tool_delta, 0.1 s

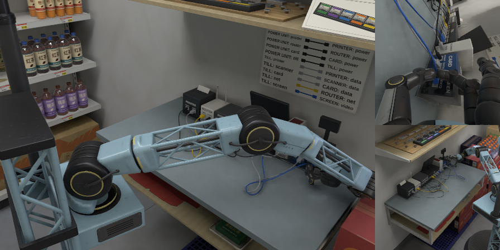R 513 785 1100, -38 32 87, 18 -89 41, 0, tips 0 -15 158, 30 100 174, 0 7 161, -30 100 173. Base. Camera 851, 1 49 87, 100 -2 0

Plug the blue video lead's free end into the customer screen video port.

R495500502500499500500t500512493i500497502m500482488r500496502 B500500500
